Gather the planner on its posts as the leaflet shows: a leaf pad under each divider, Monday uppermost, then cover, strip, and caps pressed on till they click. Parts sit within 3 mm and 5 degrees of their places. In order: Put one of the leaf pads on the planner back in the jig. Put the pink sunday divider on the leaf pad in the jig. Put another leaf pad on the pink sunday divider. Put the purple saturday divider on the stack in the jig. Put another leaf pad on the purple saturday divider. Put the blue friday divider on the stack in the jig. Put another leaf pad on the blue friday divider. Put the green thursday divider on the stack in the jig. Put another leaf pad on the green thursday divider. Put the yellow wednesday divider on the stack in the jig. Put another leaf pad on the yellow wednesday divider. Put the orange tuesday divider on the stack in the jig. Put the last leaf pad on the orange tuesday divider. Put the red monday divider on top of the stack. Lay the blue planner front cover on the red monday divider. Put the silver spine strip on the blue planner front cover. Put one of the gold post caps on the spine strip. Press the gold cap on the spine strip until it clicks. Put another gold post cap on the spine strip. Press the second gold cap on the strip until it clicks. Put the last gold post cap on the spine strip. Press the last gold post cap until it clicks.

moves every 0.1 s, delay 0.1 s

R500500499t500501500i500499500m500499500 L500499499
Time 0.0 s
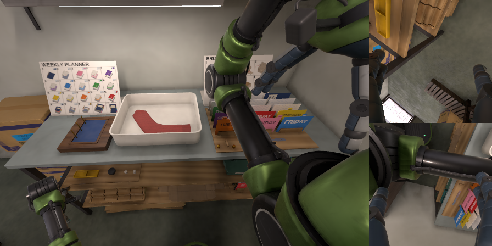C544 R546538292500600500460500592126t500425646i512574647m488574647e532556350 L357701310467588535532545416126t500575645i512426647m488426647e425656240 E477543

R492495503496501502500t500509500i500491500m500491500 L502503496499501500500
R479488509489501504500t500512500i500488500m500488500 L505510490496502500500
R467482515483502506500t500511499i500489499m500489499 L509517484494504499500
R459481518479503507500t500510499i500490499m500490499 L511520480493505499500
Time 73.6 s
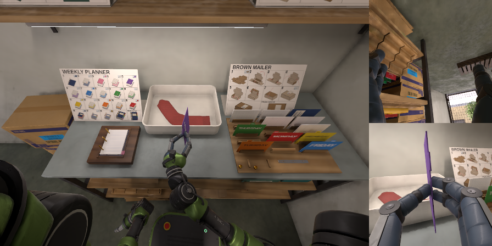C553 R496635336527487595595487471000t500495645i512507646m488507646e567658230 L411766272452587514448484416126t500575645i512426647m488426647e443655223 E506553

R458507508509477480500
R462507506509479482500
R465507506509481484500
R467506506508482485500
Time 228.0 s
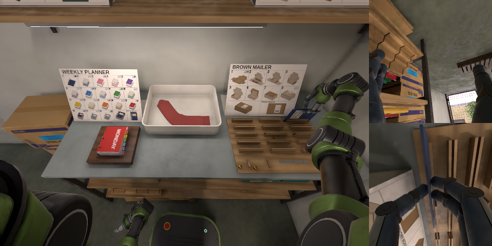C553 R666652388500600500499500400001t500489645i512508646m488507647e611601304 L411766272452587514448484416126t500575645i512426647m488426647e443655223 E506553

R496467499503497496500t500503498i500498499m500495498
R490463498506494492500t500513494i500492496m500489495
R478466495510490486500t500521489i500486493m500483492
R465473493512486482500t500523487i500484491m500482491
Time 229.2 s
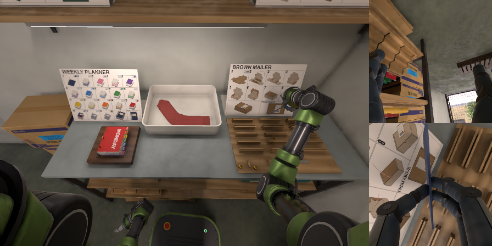C553 R626635381541579546549524416000t500492644i512506646m488505646e580644281 L411766272452587514448484416126t500575645i512426647m488426647e443655223 E506553

R427499486515481479500
R427499486516481478500
R428498485516480478500
R428498485517480478500
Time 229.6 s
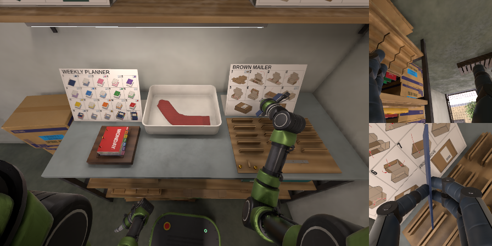C553 R601635378546557568571522434000t500492644i512506646m488505647e565654264 L411766272452587514448484416126t500575645i512426647m488426647e443655223 E506553

R429498485517480478500
R430500486517480478500
R430500486516480479500
R430501486516480479500
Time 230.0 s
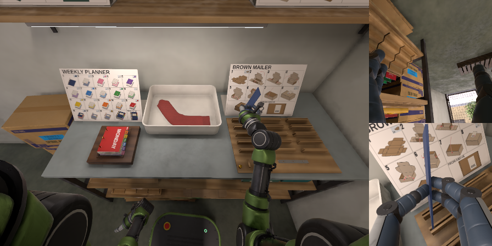C553 R577634374539531586589511455000t500492644i512506646m488505647e557658245 L411766272452587514448484416126t500575645i512426647m488426647e443655223 E506553

R430502485516480479500
R431503486516480479500
R431504486516479479500
R431505487516479480500
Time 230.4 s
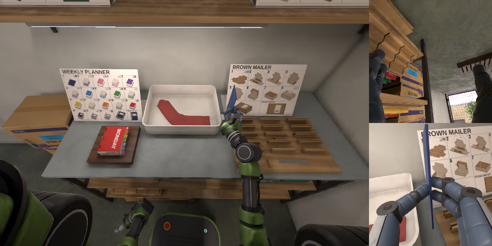C553 R553634370523506597597494477000t500492644i512506646m488505647e555658231 L411766272452587514448484416126t500575645i512426647m488426647e443655223 E506553

R431506487515479480500
R431506487515479480500
R431506488515478479500
R430507488515478479500
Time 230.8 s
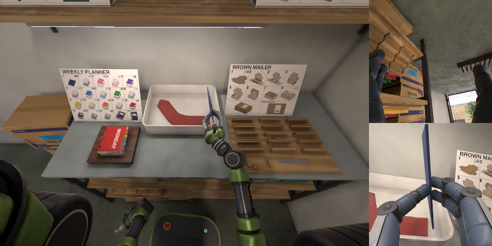C553 R530635365499486599596473497000t500492644i512506646m488505647e556658226 L411766272452587514448484416126t500575645i512426647m488426647e443655223 E506553

R430507489515478479500
R430508490514477479500t500520489m500481490
R431508490514477479500
R431508491514477479500
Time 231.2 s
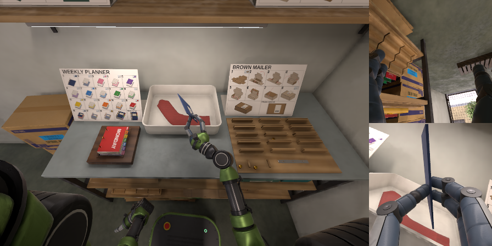C553 R506637362470474592585450513000t500492644i512506646m488505646e557658229 L411766272452587514448484416126t500575645i512426647m488426647e443655223 E506553

R431508491514477479500
R431507491513477480500
R431507491513477480500
R431506491513477480500
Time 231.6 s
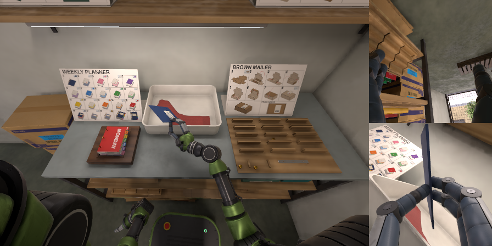C553 R482640358442470576566429523000t500492644i512506646m488505646e555659238 L411766272452587514448484416126t500575645i512426647m488426647e443655223 E506553

R431506491513478480500
R431506491513478481500
R431506491513478481500
R431506491514478482500
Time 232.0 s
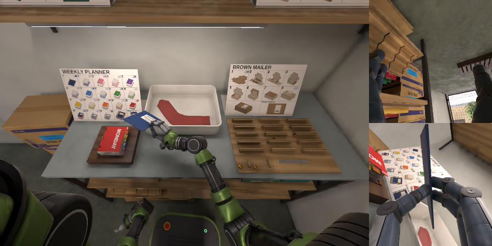C553 R458643355419476554542413524000t500492644i512506646m488505647e549657251 L411766272452587514448484416126t500575645i512426647m488426647e444655223 E506553

R431507491514478481500
R432508490515477481500
R438509491515477482500
R446510492515478483500
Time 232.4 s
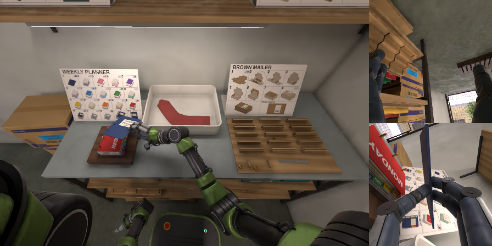C553 R434646351405488527517403516000t500492644i512506646m488505647e538653266 L412766272452587514448484416126t500575645i512426647m488426647e444655223 E506553

R460511494513480485500
R473511496511483487500
R486509497508488492500
hold
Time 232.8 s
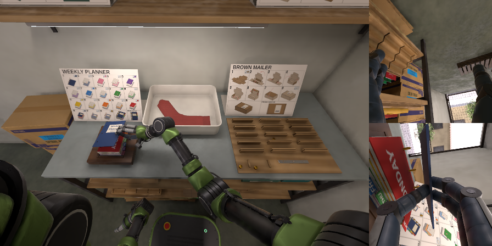C553 R421650349400502504498400503000t500492644i512506646m488505647e527645277 L412766272452587514448484416126t500575645i512426647m488426647e444655223 E506553

hold
R501499499500500499500
hold
hold
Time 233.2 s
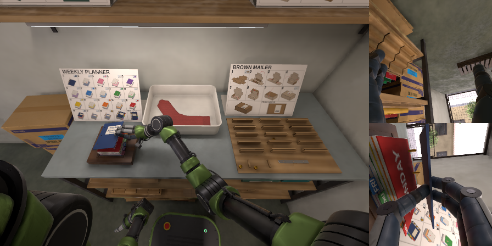C553 R420651349400505501495400500000t500492644i512506646m488505647e525643279 L412766272452587514448484416126t500575645i512426647m488426647e444655223 E506553

hold
hold
hold
R503499499
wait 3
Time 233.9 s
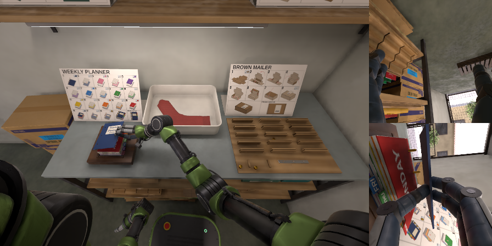C553 R420651349400505501495400500000t500492644i512506646m488505647e525643279 L412766272452587514448484416126t500575645i512426647m488426647e444655223 E506553

hold
R501504500503499502500
R501509501505498504500
R501512501
R501511500t500519490m500480489
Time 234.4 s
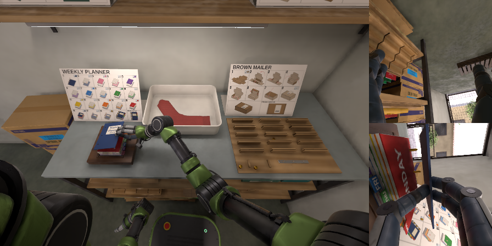C553 R420652349400503500497400498000t500492644i512506646m488505647e526643279 L412766272452587514448484416126t500575645i512426647m488426647e444655223 E506553

R500508499501500498500
R500505498501500495500
R500502498500500495500
hold
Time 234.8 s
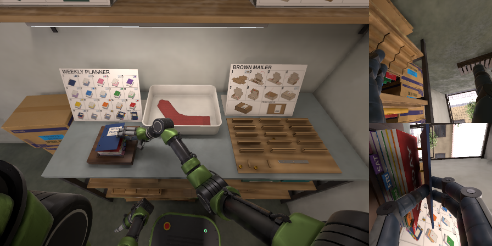C553 R420656349400504500496400496000t500492644i512506646m488505646e526643279 L412766272452587514448484416126t500575645i512426647m488426647e444655223 E506553

hold
hold
R502496499t500515493i500487494m500485493
R505495499t500505498i500495498m500495498
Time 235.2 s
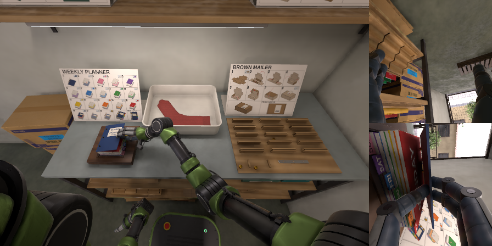C553 R420656349400506500494400496000t500492644i512506646m488505646e525643279 L412766272452587514448484416126t500575645i512426647m488426647e444655223 E506553

R513493499t500499500i500501500m500501500
R522492499500501500500t500498500i500502500m500502500
R533488499496505503500t500498499i500503499m500503499
R539486499492510506500t500497499i500504499m500504499
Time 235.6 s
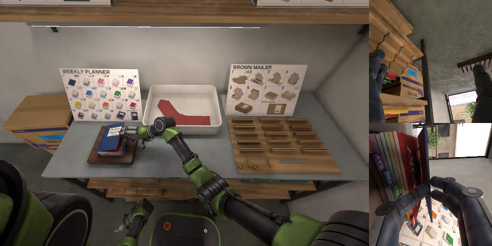C553 R424654349400507500493400496001t500489645i512508646m488507647e527644278 L412766272452587514448484416126t500575645i512426647m488426647e444655223 E506553

R545486500488513508500t500492500i500509500m500511500
R549488500486515509500t500493501i500508501
R552490501485516510500t500495501i500506501
R554491502485516510500
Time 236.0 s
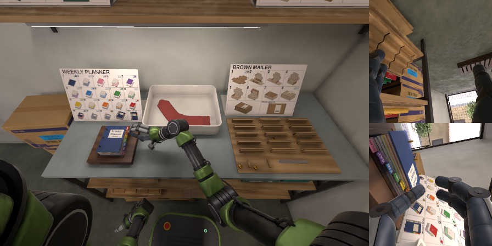C553 R439650350401499515502401510017t500482645i512516646m488517647e535650271 L412766272452587514448484416126t500575645i512426647m488426647e444655223 E506553

R554492502485516510500
R554493502485516510500
R554494502485516510500i500501500
R554494502486516510500
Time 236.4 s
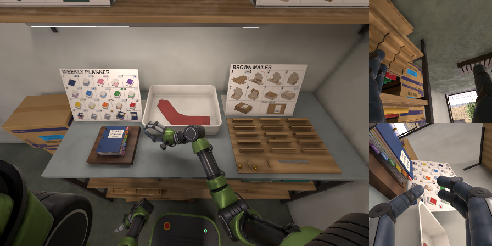C553 R457647351406493534517405526020t500481645i512518646m488518647e545655261 L411766272452587514448484416126t500575645i512426647m488426647e444655223 E506553

R554494502486516510500
R554494502486516510500
R554494503485516510500
R553494503485517510500
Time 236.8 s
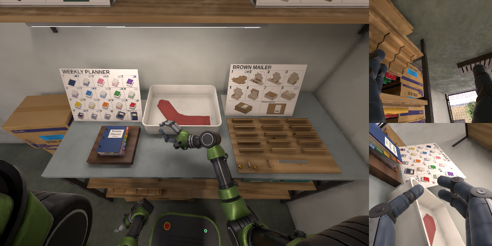C553 R476645353416490553533413537020t500481645i512519646m488518647e551658251 L411766272452587514448484416126t500575645i512426647m488426647e444655223 E506553

R553494503485517510500
R553494503485517510500
R553494503485516509500
R553494503486516509500
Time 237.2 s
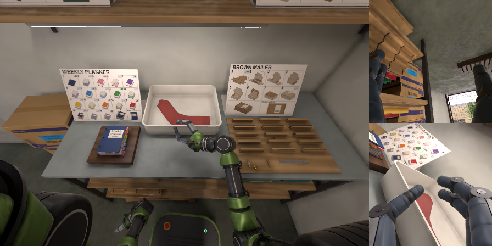C553 R494644355428493569550425543020t500481645i512519646m488518647e554658243 L411766272452587514448484416126t500575645i512426647m488426647e443655223 E506553

R553493503486516510500
R553493504486517510500
R553493504485517510500
R552494504485517509500
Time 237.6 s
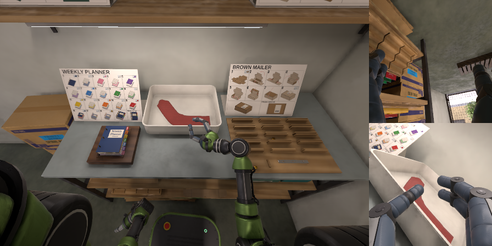C553 R512642356443499582566439544020t500481645i512519646m488518647e555659237 L411766272452587514448484416126t500575645i512426647m488426647e443655223 E506553

R552494504485516509500
R551494503485516510500
R550494504485517510500
R547493504485517509500
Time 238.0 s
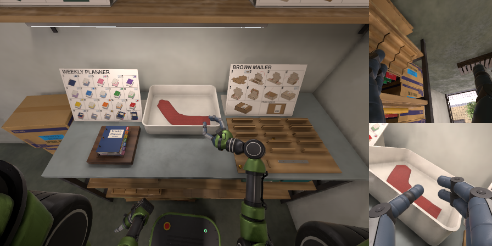C553 R530640358459509591580455540020t500481645i512519646m488518647e555659235 L411766272452587514448484416126t500575645i512426647m488426647e443655223 E506553

R542494504485517509500
R537494503486516509500
R527496502487515509500
R517496501489513507500
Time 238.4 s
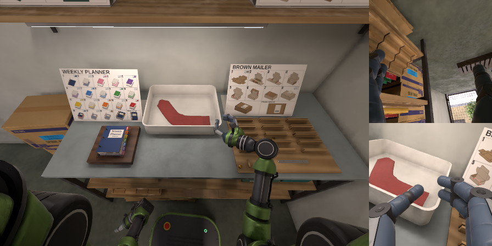C553 R544639360475521594590470531020t500481645i512519646m488518647e555659237 L411766272452587514448484416126t500575645i512426647m488426647e443655223 E506553

R508498500492509505500
hold
R501499499499502501500
hold
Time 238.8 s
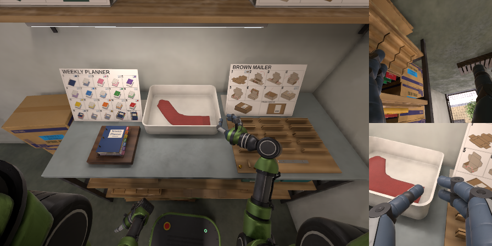C553 R548638360483529594595478524020t500481645i512519646m488518647e555659238 L411766272452587514448484416126t500575645i512426647m488426647e443655223 E506553

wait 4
R499500499
hold
hold
hold
B500501500
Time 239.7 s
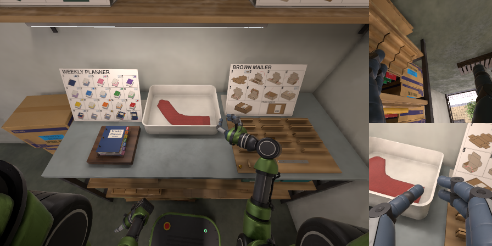C553 R548638360483528594595478523020t500481645i512519646m488518647e555659237 L411766272452587514448484416126t500575645i512426647m488426647e443655223 E506553

B499509500
B498523500
B497539500
B496550500
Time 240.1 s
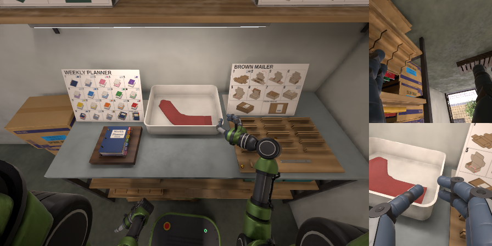C553 R545638360483528594595479523020t500481645i512519646m488518647e552659237 L408765272451586514448484416126t500575645i512426647m488426647e441655223 E506553

B495555499
B495552499
B496543500
B497528500
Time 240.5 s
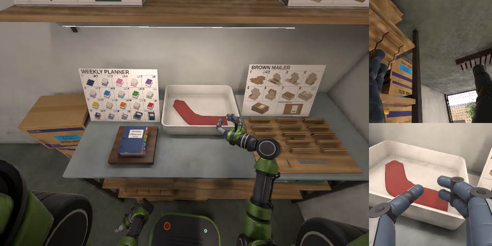C553 R544636360484528594595477523020t500481645i512519646m488518647e555656238 L408764272452587514448484416126t500575645i512426647m488426647e443653224 E506553

R505501500
hold
hold
hold
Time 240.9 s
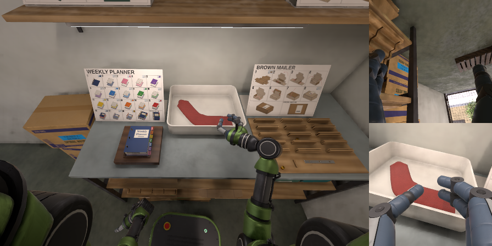C553 R555637358483528594595478524020t500481645i512519646m488518647e563657236 L419765269452587513448484416126t500575645i512426647m488426647e451654221 E506553

hold
hold
hold
hold
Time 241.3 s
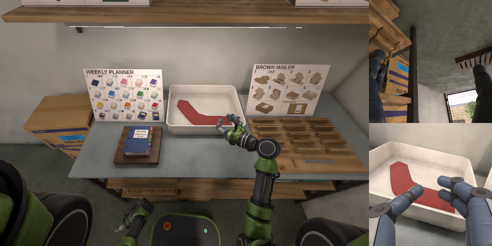C553 R553637358483528594594478524020t500481645i512519646m488518647e562657236 L418765269452587513448484416126t500575645i512426647m488426647e450654221 E506553

hold
hold
hold
hold
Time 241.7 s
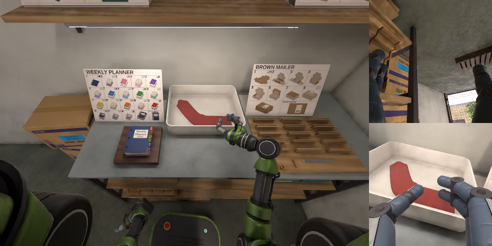C553 R553637358483528594595478524020t500481645i512519646m488518647e561658236 L417765269452587513448484416126t500575645i512426647m488426647e450654221 E506553

Rt500496502i500504501m500504501
Rt500481505i500518504m500518504
Rt500464505i500537504m500535504
Rt500455499i500542500m500541500
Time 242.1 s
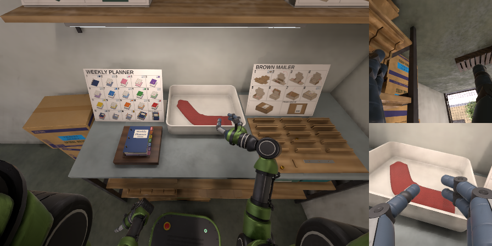C553 R553637358483528594595478524042t500470649i512529650m488529650e561658236 L417765269452587513448484416126t500575645i512426647m488426647e450654221 E506553

Rt500466496i500537496m500537496
Rt500478495i500523495m500524495
Ri500511497
hold
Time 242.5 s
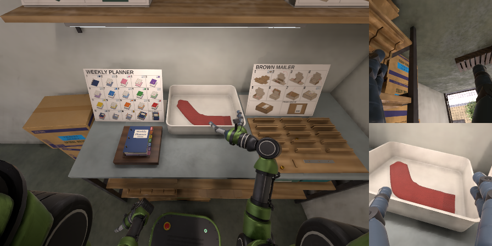C553 R553637358483528594595478524126t500428646i512572647m488571647e561658236 L417765269452587513448484416126t500575645i512426647m488426647e450654221 E506553

Ri500500499m500500499
R503500498498503502500t500509500i500491500m500491500
R507500497495508506500t500512500i500488500m500488500
R515502494493514509500t500511499i500488500m500488500
R524504492491517511500t500510499i500489500m500489500
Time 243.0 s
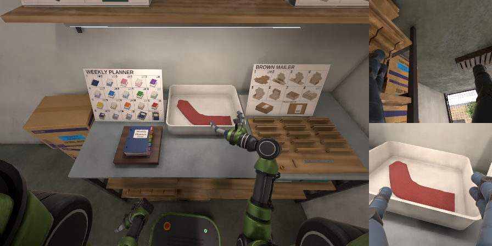C553 R554637358485530594596480522114t500433646i512565647m488565647e561657235 L417765269452587513448484416126t500575645i512426647m488426647e450654221 E506553

R534506489491518511500t500511500i500489500m500488500
R540507487490518512500t500512500i500489500m500488500
R545508487490518512500t500512500i500489499m500488498
R546508486490518512500t500512495i500489494m500488493
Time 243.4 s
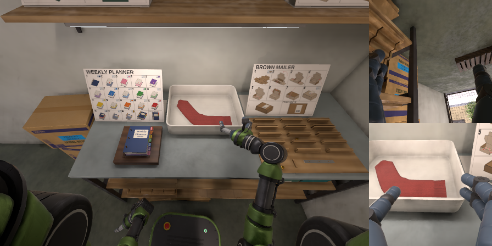C553 R564639355499539592600495504087t500447646i512551647m488550647e560657232 L417765269452587513448484416126t500575645i512426647m488426647e450654221 E506553

R547508486491518511500t500512490i500488489m500487487
R547508486491518511500t500513485i500487486m500488487
R547508486491518510500t500511489i500489490m500490491
R547508486490518510500t500511493i500490494m500490496
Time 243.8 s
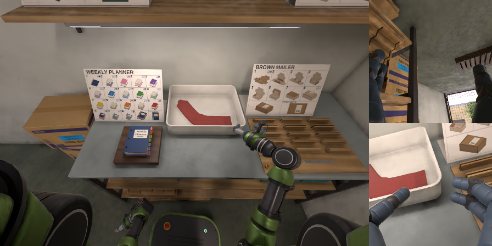C553 R580642351511550586598508483053t500463636i512535636m488533635e559657231 L417765269452587513448484416126t500575645i512426647m488426647e450654221 E506553

R547508486490517510500t500510498i500491498m500491499
R547508487491517511500t500506499i500494499m500494499
R548508487491517511500t500505500i500495500m500495500
R548508487491517511500t500501500i500499500m500499500
